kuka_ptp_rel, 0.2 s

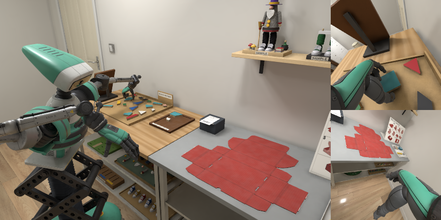R joints 47 116 -11 138 99 -62 44, 404 -290 226, 0 0 -100, 100 0 0, 96, tips 15 -12 123, 21 106 124, 4 106 125, -13 107 122, -28 104 102. L joints 60 91 -66 42 65 -83 120, 197 869 32, 6 20 -98, 94 -35 -2, 43, tips 15 -7 124, 15 -87 125, 7 -44 74, -10 -40 66, -22 -39 59. Torso joints 175. Base. Camera 624 -1036 725, -6 92 -39, 100 5 -3

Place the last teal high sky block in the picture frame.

R: PTP_REL {A1 -0.13, A2 -0.03, A3 0.12, A4 -0.02, A5 -0.03, A6 -0.02, A7 0.04}
L: PTP_REL {A1 -0.41, A2 -0.03, A3 -0.32, A4 0.24, A5 0.49, A6 0.32, A7 0.45}
L: GRIP(43.7)
